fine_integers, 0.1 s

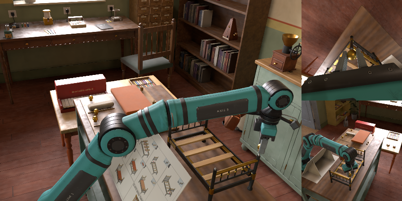R 848 -392 215, 0 0 -100, -75 -66 0, 26. Base. Camera 13 -867 889, 49 72 -49, 83 -55 3
84760,-39239,21521,28600,-12988,5,2575,0,0,0

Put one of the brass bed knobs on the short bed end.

84715,-39175,20758,28600,-12987,15,0,-4,7,0
